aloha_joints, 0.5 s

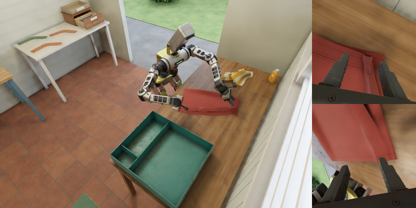R joints 74 64 -59 87 -57 103 9, 413 -279 89, -24 60 -77, 29 -71 -64, 51. L joints 105 -10 -122 40 -96 71 82, 679 47 89, 58 33 -74, 50 -87 0, 52. Torso joints 233. Base. Camera 1065 -1017 1180, -54 40 -74, 64 76 -5
[1.841, -0.166, -2.133, 0.690, -1.668, 1.246, 1.429, 0.47, 1.285, 1.111, -1.034, 1.521, -0.996, 1.792, 0.152, 0.47, 0.233, 0.000, 0.000, 0.000]

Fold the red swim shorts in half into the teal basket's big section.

[1.934, -0.161, -2.088, 0.722, -1.633, 1.322, 1.401, 0.50, 1.367, 1.081, -1.006, 1.471, -0.973, 1.880, 0.206, 0.50, 0.233, 0.000, 0.000, 0.000]
